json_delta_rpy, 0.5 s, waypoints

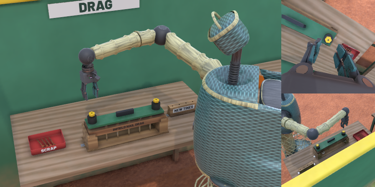R 801 -131 1097, -1 0 -100, 67 74 0, 49. Camera 27 1431 2116, 25 -82 -51, -96 -29 0

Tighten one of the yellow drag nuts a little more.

{"done": true}
